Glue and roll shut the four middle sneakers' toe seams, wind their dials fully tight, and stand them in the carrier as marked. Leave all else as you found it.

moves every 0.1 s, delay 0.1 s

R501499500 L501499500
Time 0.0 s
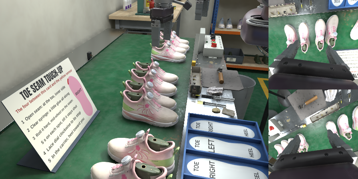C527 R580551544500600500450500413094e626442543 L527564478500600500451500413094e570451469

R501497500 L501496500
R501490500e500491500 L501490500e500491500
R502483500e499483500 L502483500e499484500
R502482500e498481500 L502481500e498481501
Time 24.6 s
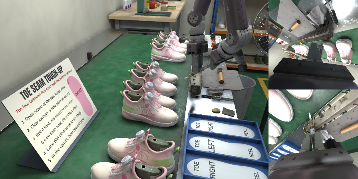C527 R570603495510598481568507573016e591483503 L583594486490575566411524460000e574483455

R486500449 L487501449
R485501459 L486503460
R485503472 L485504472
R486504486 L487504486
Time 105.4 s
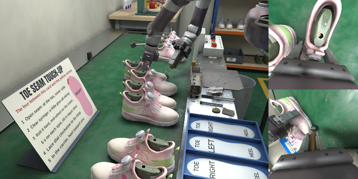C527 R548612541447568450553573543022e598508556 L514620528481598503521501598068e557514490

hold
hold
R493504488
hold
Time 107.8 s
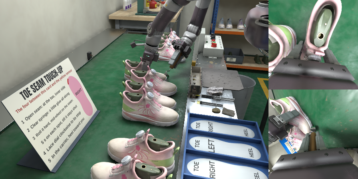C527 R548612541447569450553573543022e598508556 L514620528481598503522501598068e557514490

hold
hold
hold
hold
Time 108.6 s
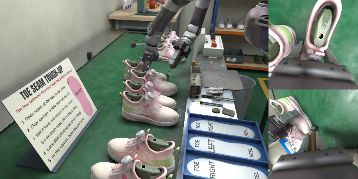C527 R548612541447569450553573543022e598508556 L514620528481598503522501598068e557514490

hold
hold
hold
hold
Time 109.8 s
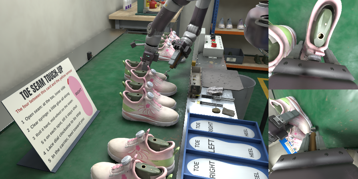C527 R548612541447569450553573543022e598508556 L514620528481598503522501597068e557514490

hold
hold
hold
hold
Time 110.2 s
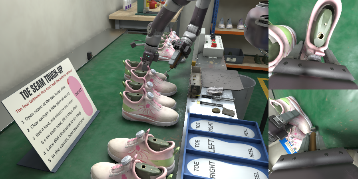C527 R548612541447569450553573543022e598508556 L514620528481598503522501597068e557514490

hold
hold
hold
hold
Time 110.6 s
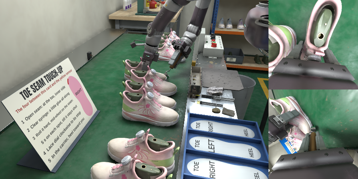C527 R548612541447569450553573543022e598508556 L514620528481598503522501597068e557514490

hold
hold
R500501496499500501500
R502502494498499502500
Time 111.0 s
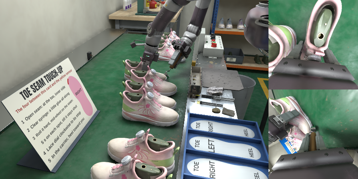C527 R548612541447569450553573543022e598507556 L514620528481598503522501597068e557514490

R507502495497500502500
R513501496498502501500
R511501495500506500500
R507501492500509500500
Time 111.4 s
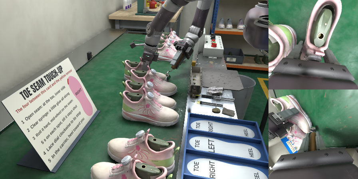C527 R551612540445566450553575540022e601508557 L514620528482598502519501598068e557514490

R504502489500510501500
R503503489500511501500
R502504489500510500500
R500505488500509500500
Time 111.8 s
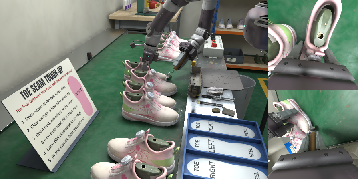C527 R553613537436565459557576532022e603508552 L514620528482598502519501598068e557515490

R496506487500506499500
R490506488
R485506488499500499500
R480507487
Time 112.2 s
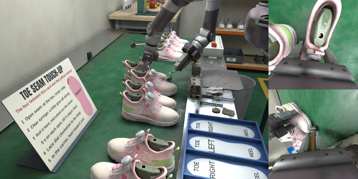C527 R554613534433566465559575529022e603507548 L514620528481598502520502598068e557515490

R477507488
R497501500500500500500 L498501499500499499500
hold
R498502500
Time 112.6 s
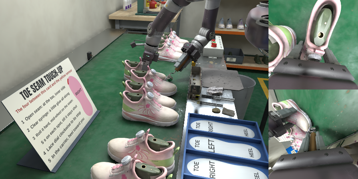C527 R554612534435567464560574529022e602506548 L513620528480598503521502598068e557514490

hold
hold
hold
hold
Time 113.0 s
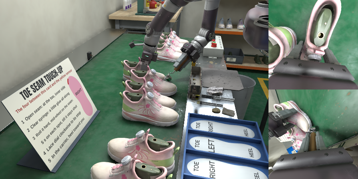C527 R553612533434566464560575529022e602506548 L512620528481598502520502598068e557514490

hold
hold
hold
R505498500
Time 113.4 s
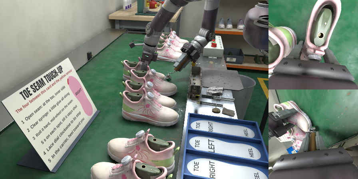C527 R553612533434566464559575529022e602506548 L512620528480598502520502598068e557514490

R509496501
R513492499501501499500 L502502499
R515490496e502489501 L502503499
R511492496e498492503 L502506499
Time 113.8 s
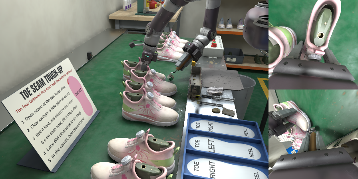C527 R557610533435567466561574529022e604502548 L512620528481598502520502598068e557515490

L502508499
R501500499500500500500 L502510499
R500499500 L502511498
hold
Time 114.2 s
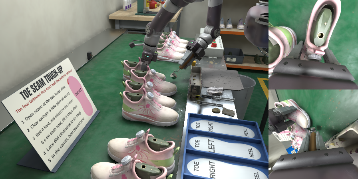C527 R559609532435567466561574529022e604502549 L512620528481598502520502598068e557516490

L502512498
hold
hold
hold
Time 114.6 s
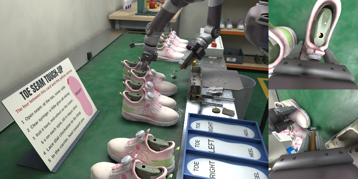C527 R560609532435567466561574529022e604501549 L512620528480598502520502598068e557516490

hold
R499500501
hold
hold
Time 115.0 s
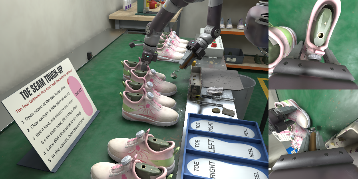C527 R559609533434567466561574529022e604502549 L512620528480598502520502598068e557516490

hold
hold
hold
hold
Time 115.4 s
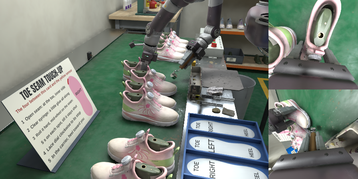C527 R559609533434567466561574529022e604502549 L512620528480598502520502598068e557516490

hold
hold
R495502503
R491505505500501500500
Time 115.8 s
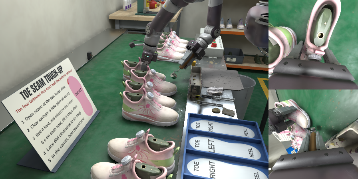C527 R559609533435567466561574529022e603502549 L512620528480598502520502598068e557516490

R487508507500502500500
R484509507501502501500
R485508503
R486504499500501500500
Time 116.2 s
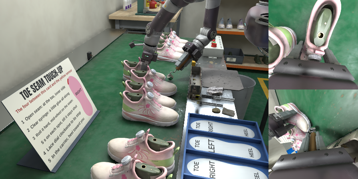C527 R553612535433567468561574528022e601506549 L512620528480598502520502598068e557516490

R487504495
R485504493
R483505493
R482506494
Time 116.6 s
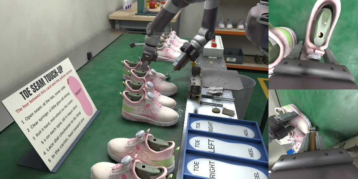C527 R552612535434568468562573528022e600505547 L512620528479598503522502598068e557516490

R482506495
R482506495500501502500
hold
R482506496
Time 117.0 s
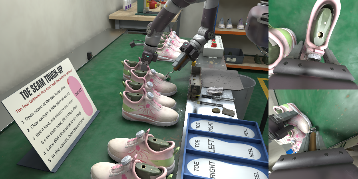C527 R552612534435569468563572529022e599505547 L512620528478598503523502597068e557516490

hold
hold
hold
hold
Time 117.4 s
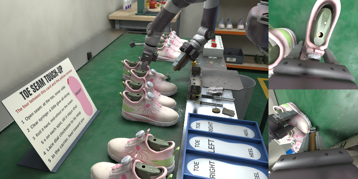C527 R552612534435569468563572529022e599504547 L512620528478598503523502597068e557516490

hold
hold
hold
hold
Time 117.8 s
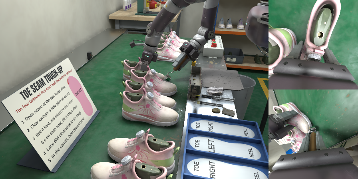C527 R552612534435569468563572529022e599504547 L512620528478598503523502597068e556516490

R487505499
R493504502
R499502506
R503501509
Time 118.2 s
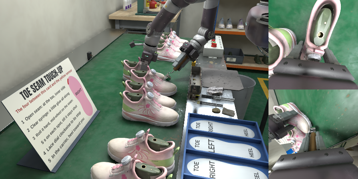C527 R552612535434568467562574528022e600505548 L512620528479598503523502597068e557516490

R502502506
R497502501
R490502497
R486503494 L503511497
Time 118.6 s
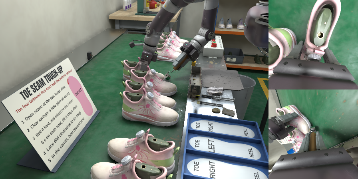C527 R552612537433567468561574528022e600506549 L512620529480598503522502597068e557516490

R488503493
R486504493
hold
hold
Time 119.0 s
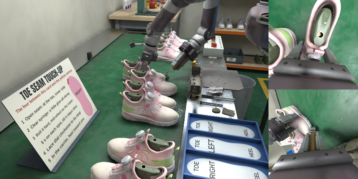C527 R551612536434569470563573528022e600505548 L512620529479598503523502597068e557516490

hold
hold
hold
hold
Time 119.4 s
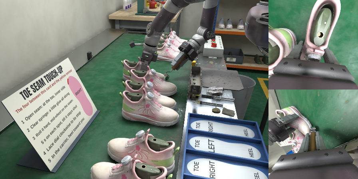C527 R550612537434569471563572528022e600504547 L512620529479598503523502597068e557516490

hold
hold
hold
hold
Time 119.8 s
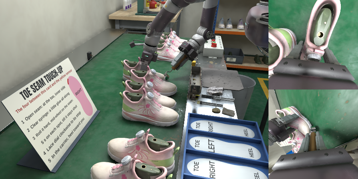C527 R550612536434569471563572528022e599504547 L512620529479598503523503597068e557516490

R493504495
R499502497
R505502500
R510501501
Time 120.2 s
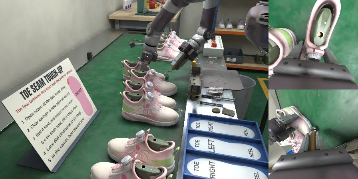C527 R551612536433568470562573528022e600505549 L512620529479598503523502597068e557516490

R506501499
R498502496
R491503493
R488503493
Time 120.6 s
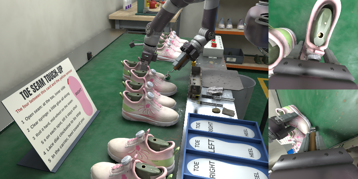C527 R552612536433567468561574528022e600506549 L512620529480598502522502598068e557516490

R488504493 L504511497
R486504493
R486504493
hold
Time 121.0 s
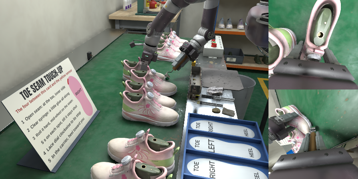C527 R551612535434569470563573528022e600505547 L512620529478598502522503597068e557516490

hold
hold
hold
hold
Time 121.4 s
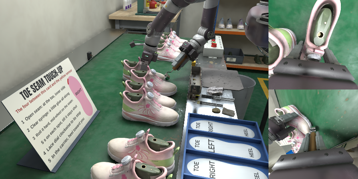C527 R551612535434569470563573528022e600504547 L512620529478598503522503597068e557516490

hold
hold
hold
hold
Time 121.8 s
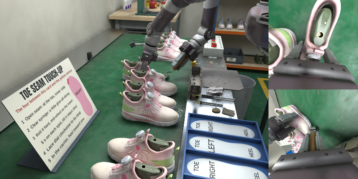C527 R551612535434569470563572528022e600504547 L512620529478598503523503597068e557516490

R486505493
hold
hold
hold
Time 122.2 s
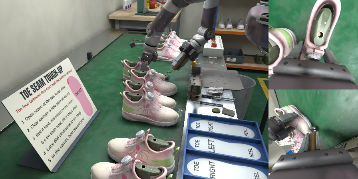C527 R551612535434569470563572528022e599504547 L512620529478598503523503597068e557516490

hold
hold
hold
hold
